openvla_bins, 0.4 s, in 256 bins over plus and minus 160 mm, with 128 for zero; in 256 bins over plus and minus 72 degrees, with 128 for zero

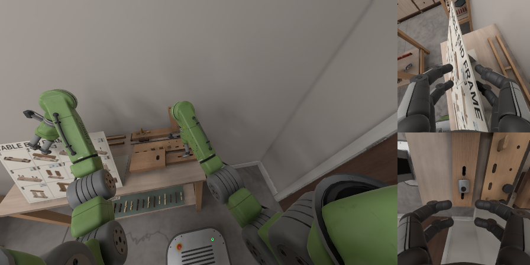R -46 78 717, 7 64 76, -26 -73 64, 37, tips 18 -27 131, 18 27 130, -18 27 130, -18 -27 130. L -620 50 555, -65 60 47, 7 -57 82, 40, tips 19 28 147, 18 -28 146, -18 -28 147, -18 28 147. Base. Camera 1558, 0 -66 -75

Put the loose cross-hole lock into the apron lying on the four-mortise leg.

128 128 128 128 128 128 76 128 128 128 128 128 128 128 128 128 128 128 128 127 116 119 128 128 128 81 128 128 128 128 128 128 128 128 128 128 128 128 128 128 128
